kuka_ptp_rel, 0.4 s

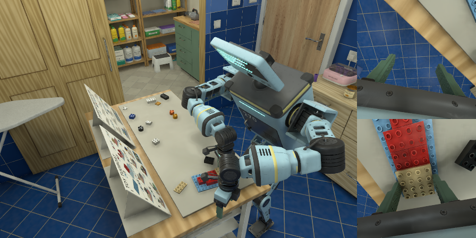R joints 127 -4 -96 85 -82 84 -77, 435 108 895, -1 0 -100, -25 -97 0, 63. L joints 146 40 -120 85 -69 79 -29, 581 283 945, 1 0 -100, -92 -39 -1, 82. Torso joints 363. Base. Camera 1001 691 1764, -41 -70 -58, -84 53 -5

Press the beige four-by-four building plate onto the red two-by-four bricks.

R: PTP_REL {A1 -0.49, A2 -0.11, A3 -0.34, A4 -0.35, A5 -0.39, A6 -0.30, A7 -0.24}
R: GRIP(52.7)
L: PTP_REL {A1 -0.09, A2 -0.04, A3 0.00, A4 -0.18, A5 0.03, A6 0.00, A7 -0.13}
